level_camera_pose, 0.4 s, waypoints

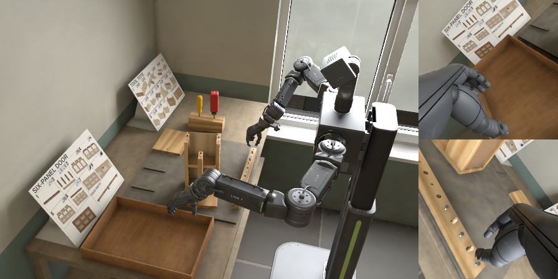R 232 1218 1654, 0 100 1, -99 0 -15, 11, tips 13 23 104, 13 55 105, 5 37 62, -8 34 56, -18 33 50. L -74 1084 1065, 1 100 0, 96 -1 -28, 61, tips 12 -2 105, 18 -76 105, 3 -76 105, -11 -77 102, -23 -78 91. Base. Camera 2134, 1 58 81, 100 -2 0
R558805663500600501401500485011t500500500i500500500m500500500r500500500l500500500 L481771516501600500596499472061t500500500i500500500m500500500r500500500l500500500 B500500500

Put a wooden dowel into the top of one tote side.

R558814663500600500401500484011 L481771516501600500596499472062t500501500l500499500
